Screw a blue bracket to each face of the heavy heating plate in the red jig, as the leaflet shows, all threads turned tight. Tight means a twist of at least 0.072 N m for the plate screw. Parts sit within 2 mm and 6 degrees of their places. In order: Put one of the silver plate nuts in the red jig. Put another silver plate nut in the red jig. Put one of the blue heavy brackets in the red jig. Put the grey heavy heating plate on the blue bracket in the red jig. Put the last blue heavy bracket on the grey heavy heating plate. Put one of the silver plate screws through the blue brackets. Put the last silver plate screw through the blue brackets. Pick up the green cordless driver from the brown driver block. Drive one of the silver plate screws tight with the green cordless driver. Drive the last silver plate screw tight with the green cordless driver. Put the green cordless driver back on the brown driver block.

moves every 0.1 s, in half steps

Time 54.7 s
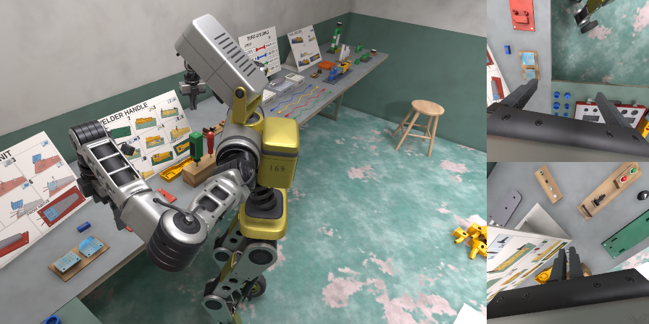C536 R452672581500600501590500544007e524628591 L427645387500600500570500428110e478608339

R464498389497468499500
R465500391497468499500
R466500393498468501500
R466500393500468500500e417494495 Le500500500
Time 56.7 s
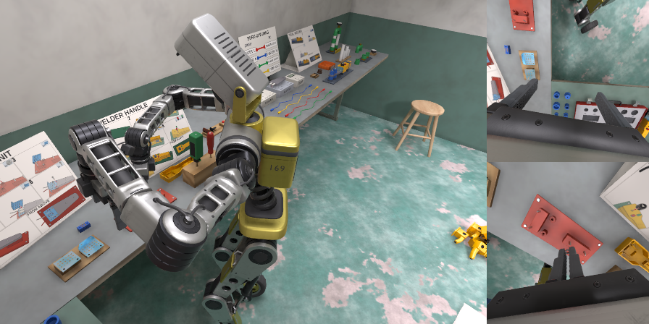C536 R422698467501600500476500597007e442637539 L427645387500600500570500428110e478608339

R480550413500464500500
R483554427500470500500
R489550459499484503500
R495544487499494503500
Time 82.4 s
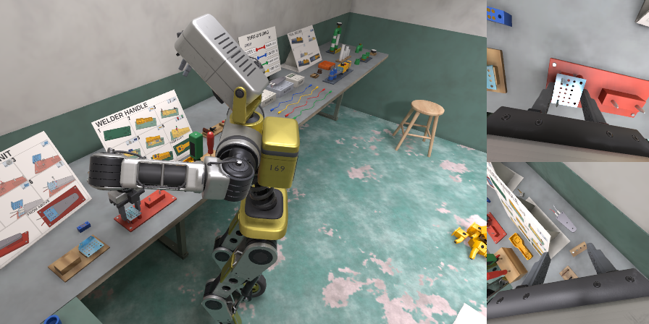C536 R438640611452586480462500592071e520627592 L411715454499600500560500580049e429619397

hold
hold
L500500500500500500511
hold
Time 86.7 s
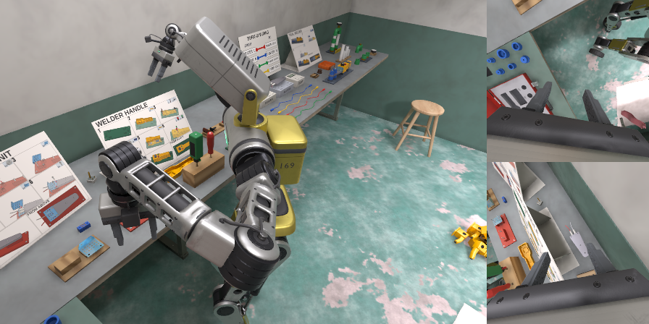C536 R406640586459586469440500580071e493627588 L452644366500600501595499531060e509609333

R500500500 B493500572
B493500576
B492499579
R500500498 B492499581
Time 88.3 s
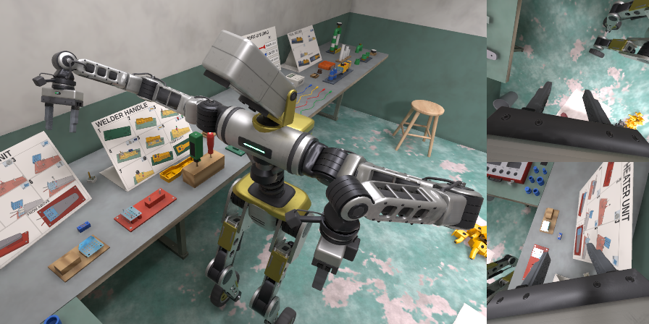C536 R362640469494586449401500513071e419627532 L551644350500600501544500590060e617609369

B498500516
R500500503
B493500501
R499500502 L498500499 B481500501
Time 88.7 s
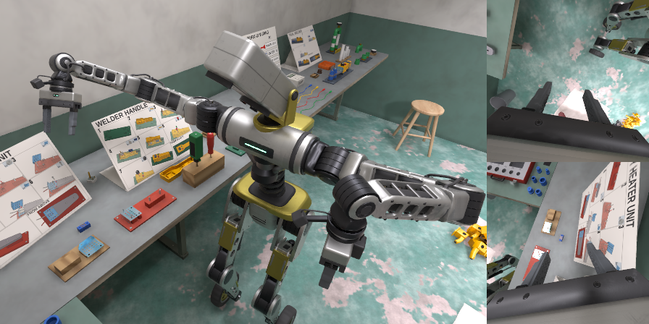C536 R362640468495586449401500511071e419627530 L554644351500600501542499591060e620609372

B466500502
B454500502
B446500502
B441500503
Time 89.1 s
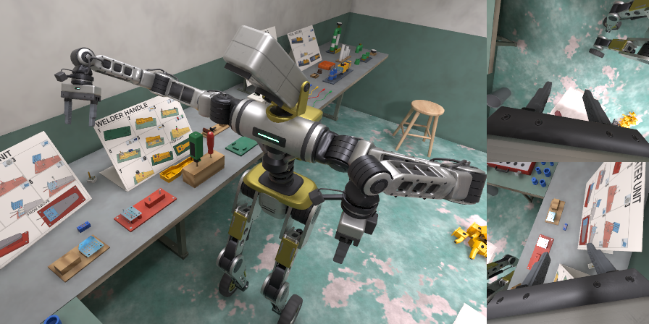C536 R374640484495586449401500510071e428627544 L566644369500600501542499591060e630609387

B440500503
B443500502
B450500502
B461500502
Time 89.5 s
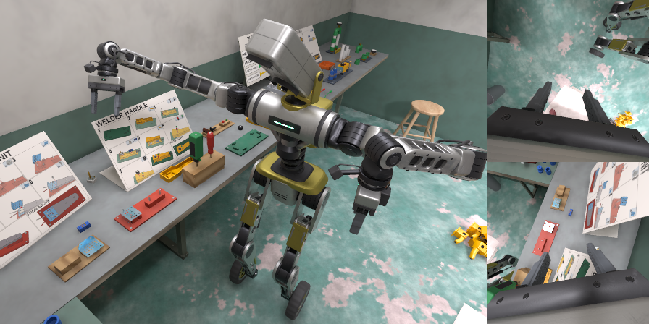C536 R388639503495586448400500509071e442627564 L581644389500600500541500591060e645609409

B474500501
B488500500
B498500494
B502500482
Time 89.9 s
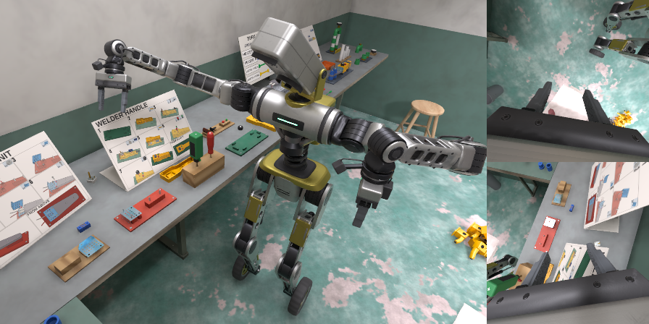C536 R390640508495586449401500511071e446627571 L582644392500600501542500591060e649609414

B501500468
R500500506 L499498502 B500500454
B499500443
R500500503 L497500500 B499500434
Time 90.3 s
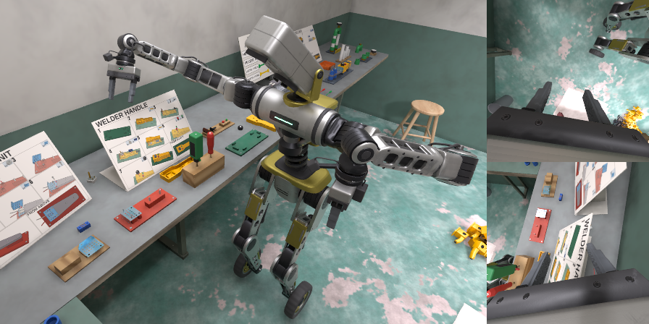C536 R392640534487586450403500525071e455627585 L564644390500600501555499583060e635609403

B499499429
R501500503 B500500427
B500500429
B500500434
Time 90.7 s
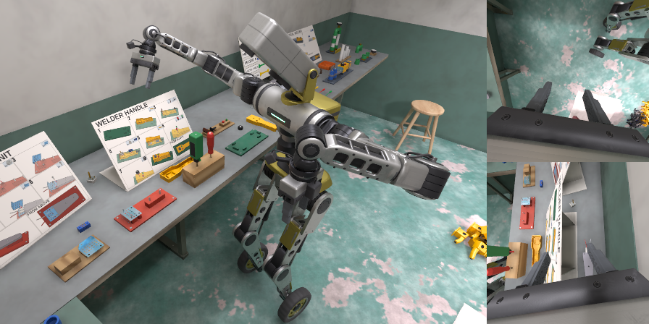C536 R401640570477586454411500545071e474627606 L538644393500600501572499570060e611609390

B500500443
R498500499 B500500453
R499500498 B500500465
R499500496 B500500480
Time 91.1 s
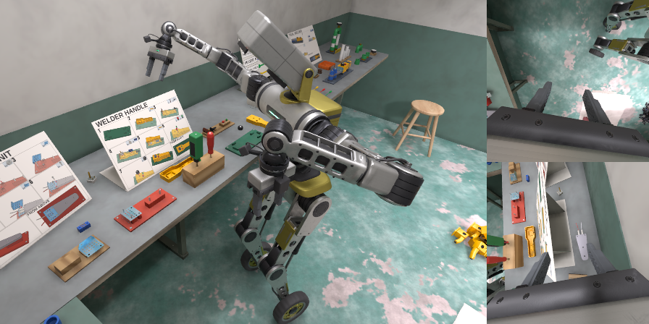C536 R411640591471586457418500557071e489627618 L523644397500600501580499560060e593609384

L502500498
R499500496
hold
hold
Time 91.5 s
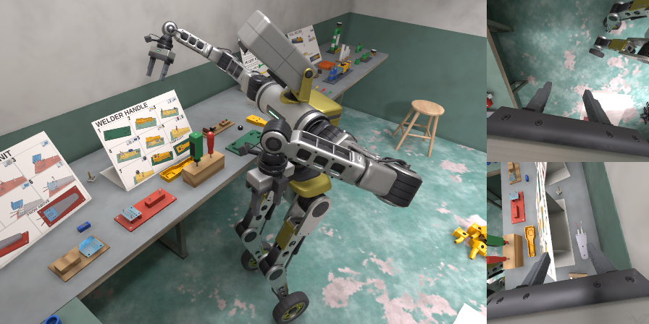C536 R411640590471586457418500557071e490627619 L524644397500600501580499559060e592609384

hold
R486506519500502500500
R469516540500504500500
R461538549500506500500
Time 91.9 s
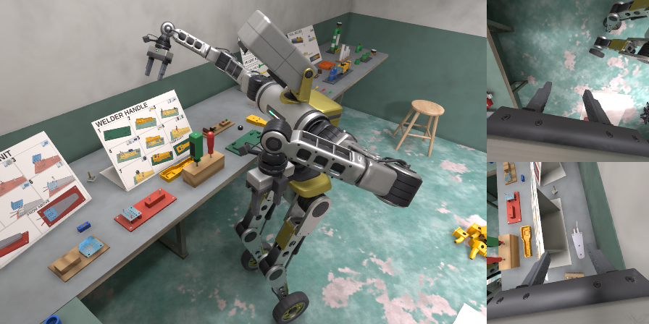C536 R406642596470586458419500558071e488627618 L523644397500600501580500559060e592609384

R462560545
R474576527500504500500
R484586507
R493588496
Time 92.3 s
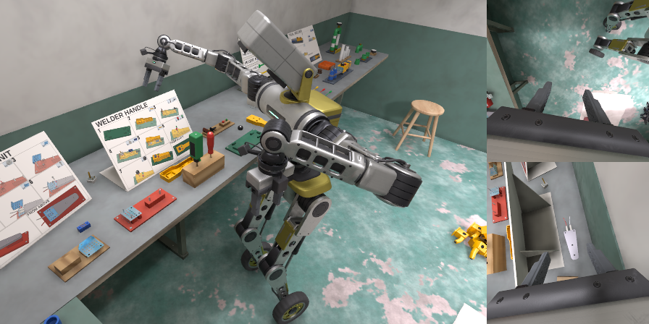C536 R401659600470586458420501560071e488627617 L523644397500600501580500559060e592609384

R495588493
R496588491
R495588493
R495588493
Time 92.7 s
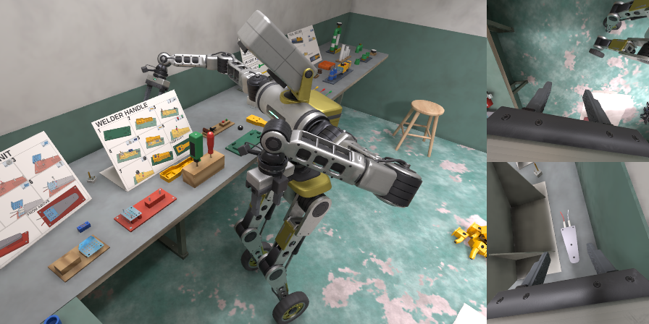C536 R400678599469586459420501560071e489628618 L523644397500600501580500559060e592609384

R493586492
R494584490
R492580490
R490574488
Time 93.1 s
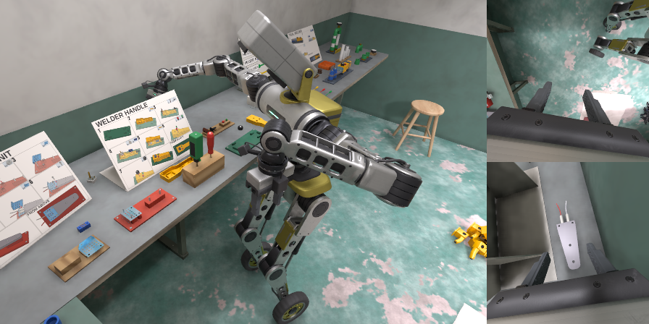C536 R398697596469586458420501560071e486631616 L523644397500600501580500559060e592609384

R487566483
R489554483
R490542488
R495524493
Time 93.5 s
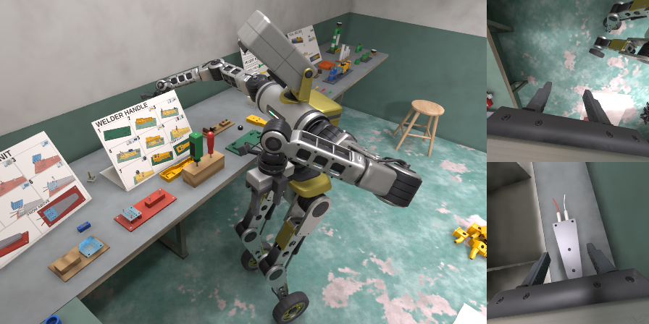C536 R396708593469586458420501560071e481634613 L523644397500600501580500559060e592609384

R498508498
hold
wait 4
R498498498
hold
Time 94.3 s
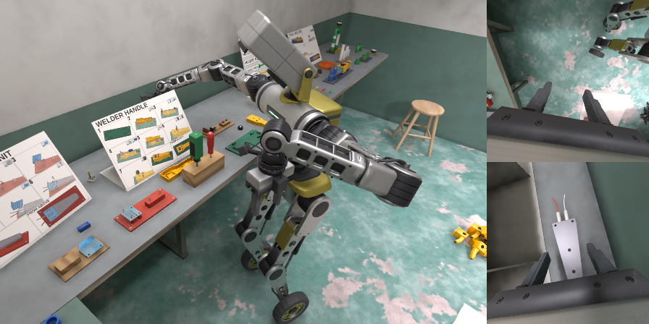C536 R396708593469586459420500560071e480635612 L523644397500600501580500559060e592609384

hold
hold
R495518495502500500492
R492534488
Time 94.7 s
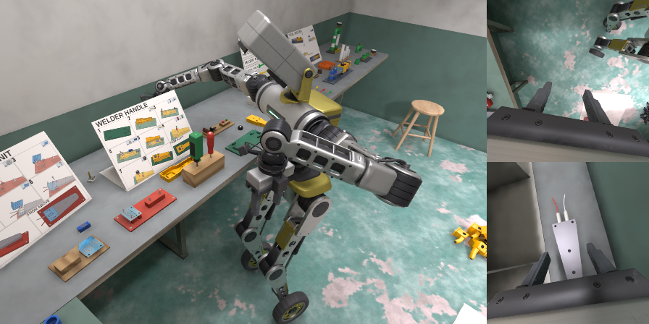C536 R396709593469586459420500560069e480635612 L524644397500600501580500559060e592609384

R492538488
R495532495
R498526498e488504489
R500522500
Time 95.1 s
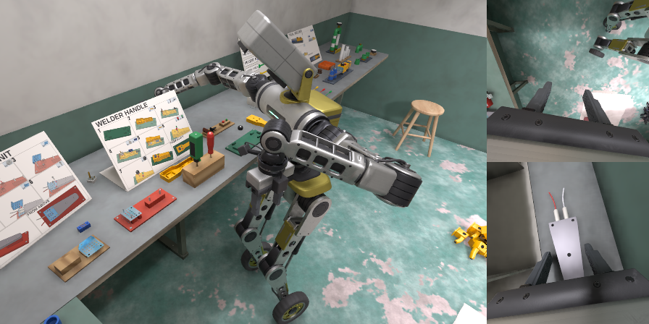C536 R395716591469586459420500560063e477638609 L523644397500600501580500559060e592609384

R498516500
R500514500
R500506500
hold
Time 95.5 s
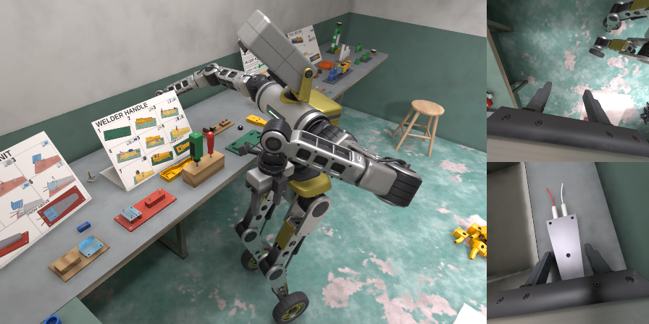C536 R394719591469586459420500560063e475639608 L523644397500600501580500559060e592609384

hold
R500500500500500500460
R500500500500500500460
R500502500500498500460
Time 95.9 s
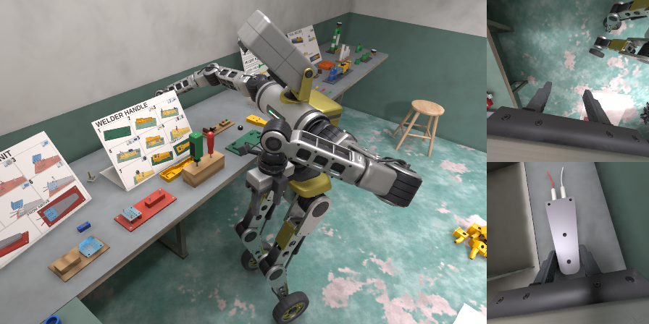C536 R394718591468586459420500561037e476638608 L524644397500600501580500559060e592609384

R500506498500498500463
hold
hold
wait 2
R500498498
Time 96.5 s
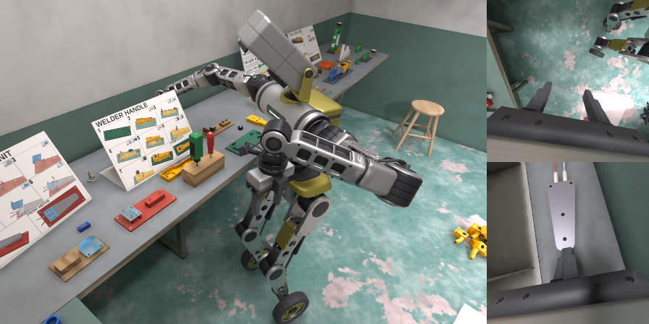C536 R394718591468585459420499560000e476639608 L524644397500600501580500559060e592609384

R500492498500500498540
R500492500500500498540
R500496500500500500540
hold
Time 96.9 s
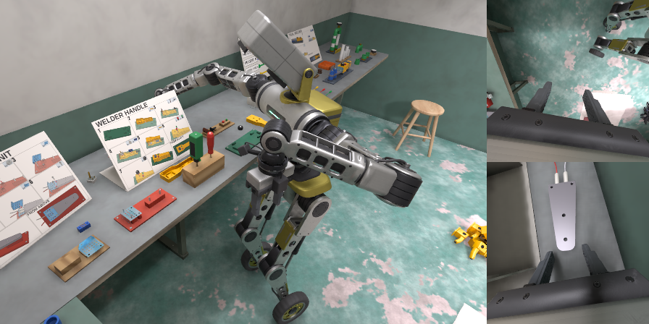C536 R394717591469586459420500560056e476638608 L523644397500600501580500559060e592609384

hold
R492500490493506505500
R484500480488510510500
R479502475485512511500
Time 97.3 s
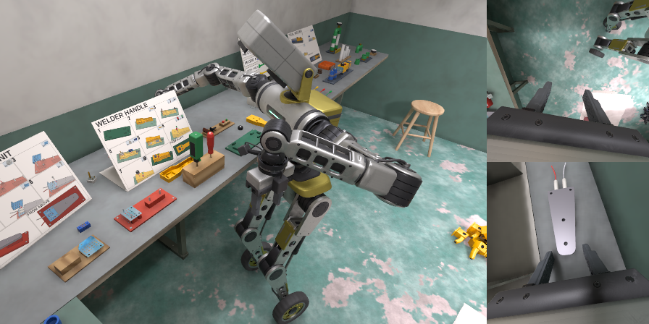C536 R393717589464583456422500563056e476639608 L523644397500600501580500559060e592609384

R479502475485514513500
R484504480490510510500
R490506488494506507500
R495506493
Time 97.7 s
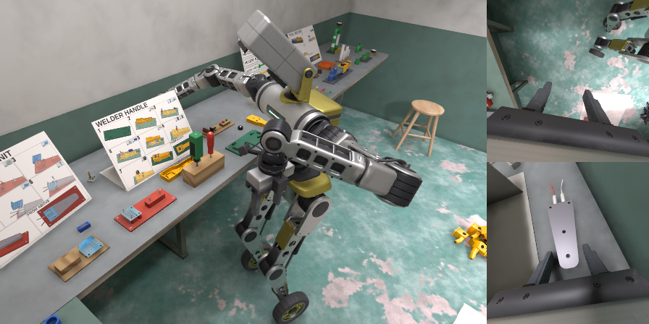C536 R389718585455576453427500569056e476640608 L523644397500600501580500559060e592609384

hold
hold
R500498500500500500496
hold
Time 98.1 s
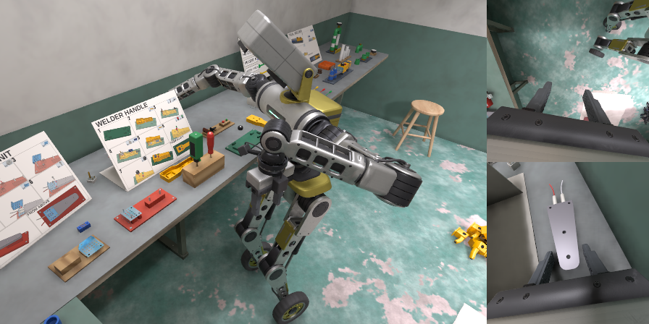C536 R389718584455576453427499569052e476640608 L523644397500600501580500559060e592609384

R500500500500500500496
hold
R500500500500500500496
hold
